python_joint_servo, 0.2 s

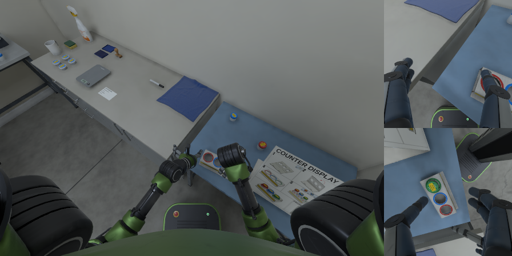R joints -23 -21 135 -35 -99 -123, 323 -179 175, -9 1 -100, -70 71 7, 78, tips 0 -48 146, 12 47 147, -12 47 147. L joints -34 -22 113 19 -40 90, 436 25 110, 74 3 -67, -7 -99 -12, 126, tips 0 75 146, 12 -74 147, -12 -74 147. Torso joints 770. Base. Camera 98 0 910, 51 0 -86, 0 -100 0
right.servo_j([-0.396, -0.361, 2.352, -0.602, -1.735, -2.155])
right.gripper.move(0.078)
right.move_thumb(0.000, -0.048, 0.146)
right.move_index(0.012, 0.047, 0.147)
right.move_middle(-0.012, 0.047, 0.147)
left.servo_j([-0.597, -0.387, 1.973, 0.340, -0.693, 1.579])
left.gripper.move(0.126)
left.move_thumb(0.000, 0.075, 0.146)
left.move_index(0.012, -0.074, 0.147)
left.move_middle(-0.012, -0.074, 0.147)
torso.move(0.770)
base.move(0.000, 0.000, 0.000)

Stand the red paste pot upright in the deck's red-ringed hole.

right.servo_j([-0.439, -0.350, 2.388, -0.602, -1.837, -2.156])
right.move_middle(-0.012, 0.048, 0.147)
left.servo_j([-0.516, -0.158, 1.890, 0.270, -0.881, 1.957])
left.move_thumb(0.000, 0.074, 0.146)
